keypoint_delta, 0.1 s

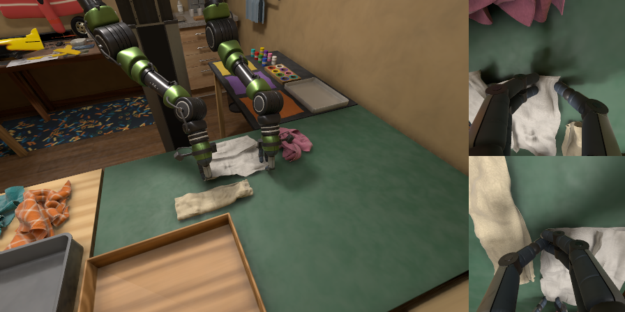R -117 561 481, 0 100 0, -35 0 94, 0, tips 0 -6 145, 12 1 147, -12 1 147. L 97 582 551, -4 99 11, 18 11 -98, 23, tips 0 20 145, 12 -20 146, -12 -20 147. Base. Camera 600, -3 70 72, 100 4 0

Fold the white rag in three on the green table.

R500500500502500496499500504t500526484i500479488m500478488 L500503501497500508500501495t500497501i500504500m500505500 B500500500
